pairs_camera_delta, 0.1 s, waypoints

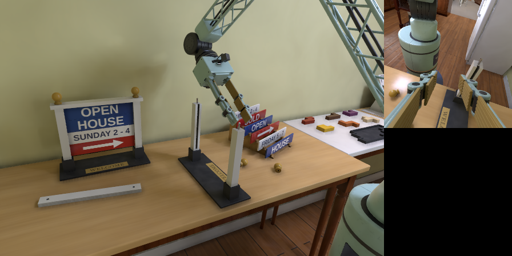R 162 -42 880, 41 84 -35, -80 15 -58, 54. Base. Camera 566, 4 -92 -40

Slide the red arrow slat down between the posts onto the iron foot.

position x=+21 y=-9 z=+31 rotation rx=+1.1 ry=-8.2 rz=-1.7 | base forward=+0 left=+0 turn_left=+0.0
